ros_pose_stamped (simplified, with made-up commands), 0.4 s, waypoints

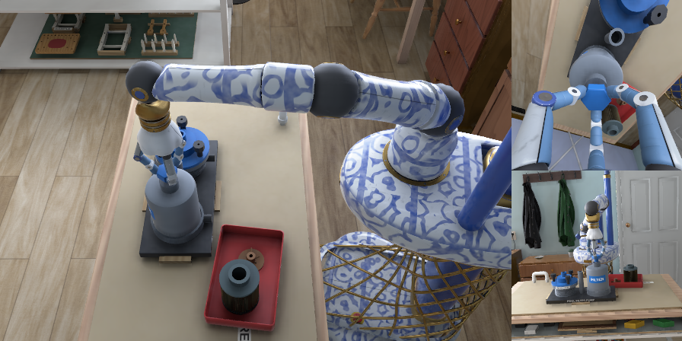R 608 219 1043, 0 1 -100, -99 -14 0, 33, tips 0 -25 145, 20 12 146, -22 12 146. Base. Camera 268 817 1874, 14 -60 -78, -97 -23 0
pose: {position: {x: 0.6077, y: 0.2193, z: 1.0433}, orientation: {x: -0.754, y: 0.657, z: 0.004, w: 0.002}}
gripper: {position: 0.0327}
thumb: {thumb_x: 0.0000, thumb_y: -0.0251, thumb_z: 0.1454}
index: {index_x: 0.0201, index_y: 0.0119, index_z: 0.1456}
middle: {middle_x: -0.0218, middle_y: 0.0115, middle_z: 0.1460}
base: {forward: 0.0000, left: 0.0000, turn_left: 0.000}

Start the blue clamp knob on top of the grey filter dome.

pose: {position: {x: 0.6086, y: 0.2190, z: 1.0428}, orientation: {x: -0.746, y: 0.666, z: 0.000, w: 0.005}}
gripper: {position: 0.0186}
thumb: {thumb_x: 0.0000, thumb_y: -0.0158, thumb_z: 0.1423}
index: {index_x: 0.0096, index_y: 0.0050, index_z: 0.1407}
middle: {middle_x: -0.0103, middle_y: 0.0051, middle_z: 0.1410}
base: {forward: -0.0001, left: 0.0000, turn_left: 0.000}
